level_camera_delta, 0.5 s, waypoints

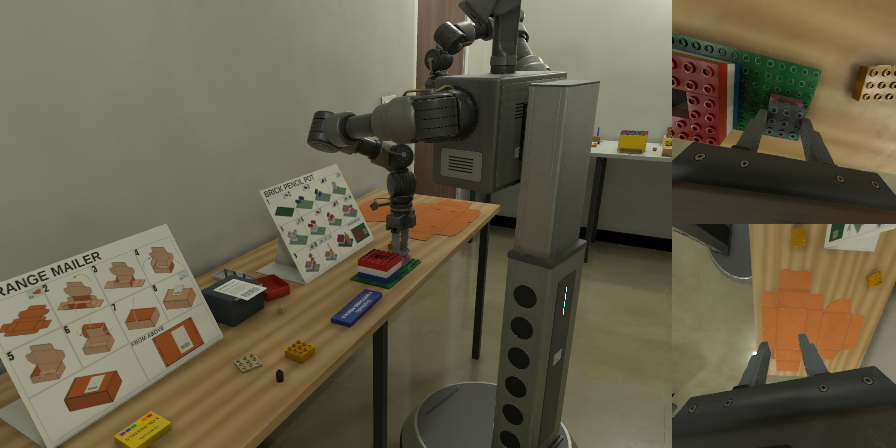R 344 234 1771, 0 100 0, -96 0 28, 40. L 185 582 1463, 0 100 0, 55 0 84, 47. Base. Camera 633, -1 32 95, 100 3 0

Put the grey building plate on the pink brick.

R499500500 L499508499500499500490 B500500500
